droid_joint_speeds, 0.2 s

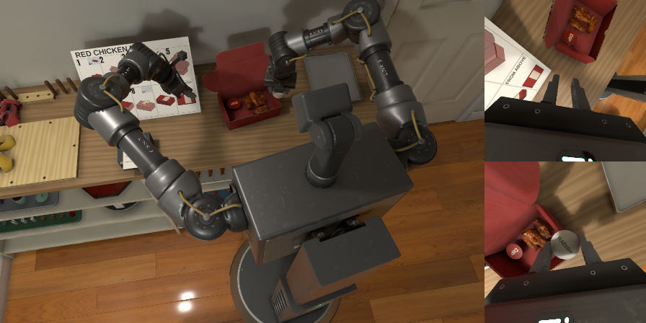R joints 103 12 -118 98 -69 -4 22, 561 -135 119, 22 -10 -97, -45 -89 -1, 50. L joints 108 30 -126 83 -39 34 -105, 616 187 182, 0 -46 -89, -98 -17 9, 24. Torso joints 801. Base. Camera -205 249 1226, 43 -13 -90, -33 -94 -3

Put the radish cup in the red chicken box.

[0.02, -0.45, -0.03, -0.14, 0.19, -0.04, -0.37, 0.57, 0.01, 0.00, 0.00, 0.01, 0.00, 0.00, 0.01, 0.78, -0.003, 0.000, 0.000, 0.00]
